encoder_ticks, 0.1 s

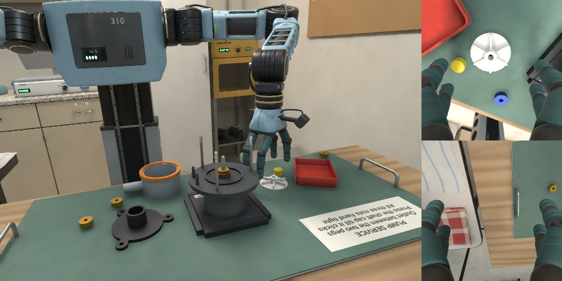R joints 112 54 -102 103 -77 93 138, 471 -233 243, 0 0 -100, 0 100 0, 112, tips 19 -66 131, 19 66 131, -19 66 131, -19 -66 131. L joints 94 79 -113 111 -97 72 -20, 408 368 58, 1 0 -100, 60 -80 0, 104, tips 18 59 132, 19 -61 132, -19 -61 132, -19 61 132. Torso joints 743. Base. Camera 966 146 322, -93 15 -33, 17 98 -4
3317,2658,888,3215,1177,3103,3617,112,19,-66,131,19,66,131,-19,66,131,-19,-66,131,3116,2951,766,3316,949,2865,1818,104,18,59,132,19,-61,132,-19,-61,132,-19,61,132,743,0,0,2048

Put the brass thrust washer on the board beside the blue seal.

3317,2659,888,3215,1177,3103,3617,112,19,-66,131,19,66,131,-19,66,131,-19,-66,131,3159,2971,809,3342,982,2944,1816,87,18,49,131,19,-51,131,-19,-52,131,-19,52,131,743,0,0,2048
